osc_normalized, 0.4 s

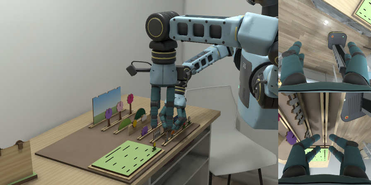R 354 -252 74, 16 34 -93, -91 42 0, 21, tips 18 -19 131, 19 19 131, -19 19 131, -19 -19 131. L 363 305 335, 0 0 -100, 0 -100 0, 112, tips 19 66 131, 19 -66 131, -19 -66 131, -19 66 131. Base. Camera 324 1222 676, 10 -95 -30, -99 -11 -1

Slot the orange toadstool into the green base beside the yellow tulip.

[-0.003, 0.000, -0.084, 0.000, 0.000, 0.000, 0.81, 0.000, 0.037, 0.000, 0.000, -0.035, 0.000, 0.000, -0.029, 0.001, 0.000, 0.037, 0.000, -0.002, 0.000, 0.001, 0.000, 0.000, 0.000, -1.00, 0.000, 0.000, 0.000, 0.000, 0.000, 0.000, 0.000, 0.000, 0.000, 0.000, 0.000, 0.000, 0.000, 0.000, 0.000]
